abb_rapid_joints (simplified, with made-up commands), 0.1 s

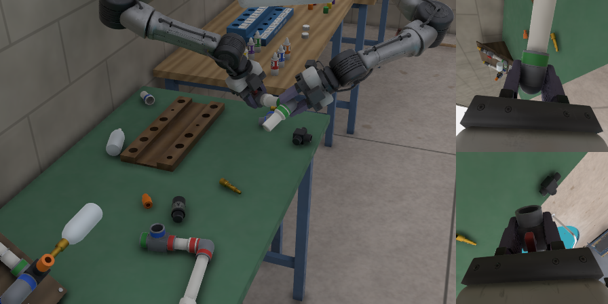R joints 80 50 -106 120 91 -52 -146, 392 -143 996, -13 43 -89, -47 77 44, 34. L joints 68 21 -84 84 110 -40 -144, 539 -82 1047, -5 -84 -55, 9 54 -84, 34. Torso joints 452. Base. Camera 1818 -355 1730, -84 7 -53, 10 99 -3
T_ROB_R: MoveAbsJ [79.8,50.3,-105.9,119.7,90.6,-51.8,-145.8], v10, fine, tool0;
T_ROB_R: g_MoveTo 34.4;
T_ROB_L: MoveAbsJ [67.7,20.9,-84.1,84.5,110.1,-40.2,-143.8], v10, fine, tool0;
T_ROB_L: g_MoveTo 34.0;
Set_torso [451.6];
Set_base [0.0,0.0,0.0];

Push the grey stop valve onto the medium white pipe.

T_ROB_R: MoveAbsJ [80.2,49.2,-105.1,117.9,92.1,-52.5,-146.7], v80, fine, tool0;
T_ROB_R: g_MoveTo 0.0;
T_ROB_L: MoveAbsJ [67.7,21.0,-84.2,84.7,110.0,-40.0,-143.6], v10, fine, tool0;
T_ROB_L: g_MoveTo 0.0;
Set_base [0.1,-0.1,0.0];
